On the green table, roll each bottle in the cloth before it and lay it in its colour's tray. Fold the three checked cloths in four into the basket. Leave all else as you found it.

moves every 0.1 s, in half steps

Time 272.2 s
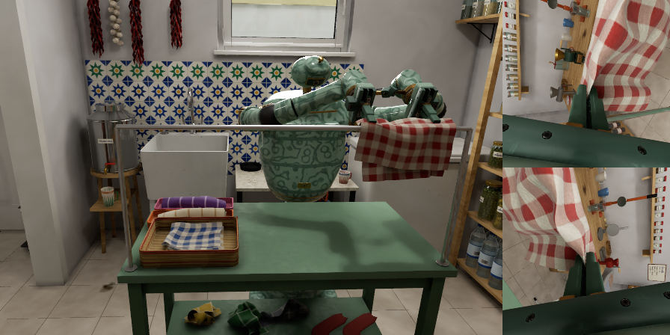C517 R584539486505540409502409460003e519548559 L626539488504541409498591541002e673543585

hold
hold
hold
hold
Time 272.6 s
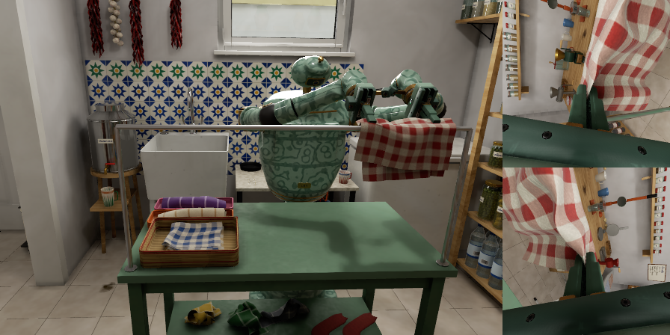C517 R584539486505540409502408460003e519548559 L626539488504541409498591541002e673543585

hold
R499490508502500500504 L499490508502500500504
R499482514504500500500 L499482516
R496474520504500500500 L500476522504500498500
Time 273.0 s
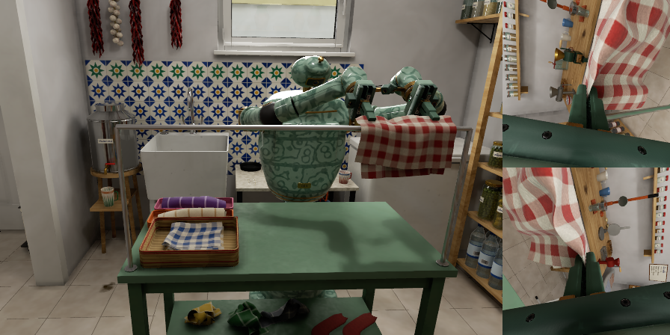C517 R583537488505542409503409458002e519547559 L626537490504542409498591542002e673542585

R496470524504500500500 L502470522
R496466526 L500468524504500500500
R496466526504502500500 L500468526
R498468528 L500468528504500500500
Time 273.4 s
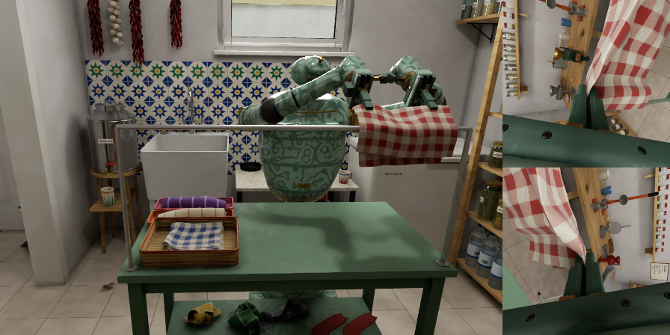C517 R582530493504545411502411455002e520543561 L627530495504544410498590544002e673538587

R498470530504500500500e500476506 L502470530504500500500
R496476530 L500476530504500500500
R496480530504500500500 L500480530504500500500
R496486532504500498500 L500486532504498500500
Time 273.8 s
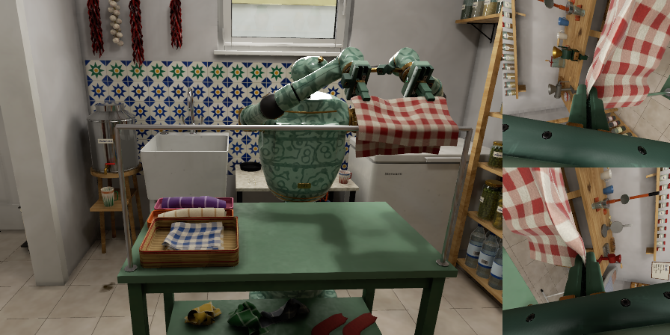C517 R582525500504547412503412453002e519539562 L627525502504547412498588547002e674535590

R497490536504500500500 L499490536504498500500
R497492540504500500500 L499492540504500500500
R499492542504500500500 L497492544504500500500
R497492544504500500500 L497494544504500500500
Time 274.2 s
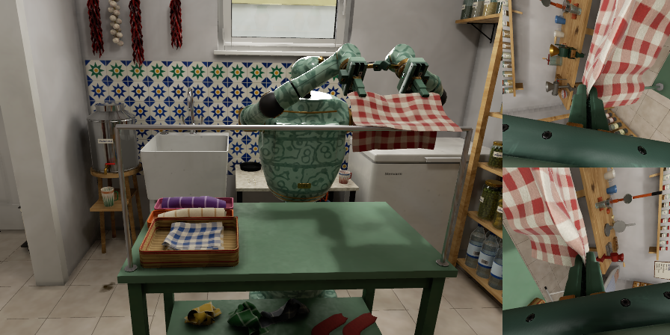C517 R581524509505549413503413451002e519538562 L626524511505549413497587549002e676533593

R497494544504500500500 L499494542504500500500
R497496540504502500500 L499494540504500500500
R497496536504502500500 L499496538504500500500
R498496532504500500500 L498498532504500500500
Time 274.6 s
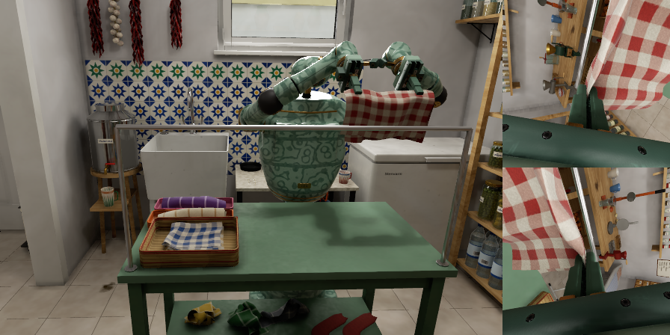C517 R581523517504551414503414449002e518535562 L626523519504551414497586551002e678531597

R498498524506500500500e487478507 L498500524504500500500
R499506518506500500500e485476507 L499506518506500500500
R499516514506500500500e488486503 L499516514508500501500
R499530512508500501500e484498499 L499528510508500501500
